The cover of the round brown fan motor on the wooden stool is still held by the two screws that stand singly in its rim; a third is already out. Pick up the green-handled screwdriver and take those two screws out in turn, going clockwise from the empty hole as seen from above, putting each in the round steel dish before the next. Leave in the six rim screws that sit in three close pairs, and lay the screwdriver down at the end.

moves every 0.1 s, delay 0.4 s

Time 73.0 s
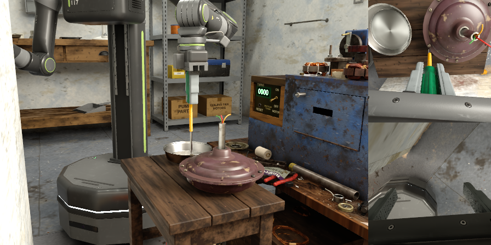C512 R329541532500600500407500537110e351512597 L503531460501600500516500401021e527480529

L500499501500559500500
L500499501500559500500
L500499501500554500500
L499498501500534500500
hold
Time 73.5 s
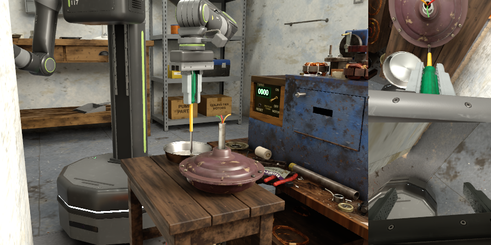C512 R329541532500600500407500537110e351512597 L503531460501600500418500443021e527480529

hold
L500499501
L500500501
L500503501
L500505501500497500500
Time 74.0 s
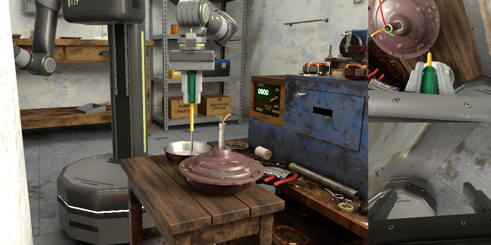C512 R329541532500600500407500537110e351512597 L503531460501600500401501514021e527480529

L500504503499476500500
L500502502499453500500
L499502501500443500500
L499502501500441500500
L500502502499440501500
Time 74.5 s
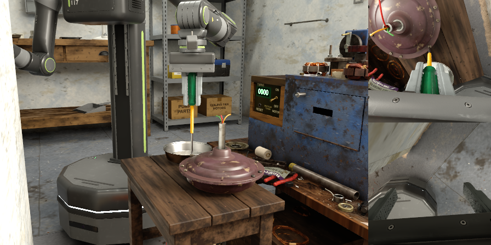C512 R329541532500600500407500537110e351512597 L504533460500600500400500507021e527481529

L500502501499441501500
L499502500500441501500
L499502501499441501500
L499502501499441501500
L499502500499441501500
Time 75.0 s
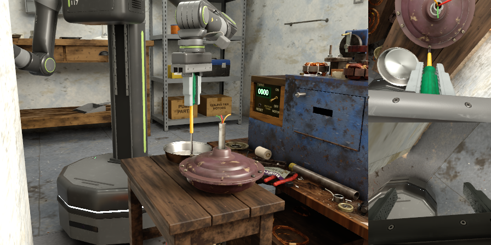C512 R329541532500600500407500537110e351512597 L504532460501600500446500416021e527481530

L498502500499440500500
L498502501498440500500
L500502501498441501500
L500502500498441501500
L499502500498441500500
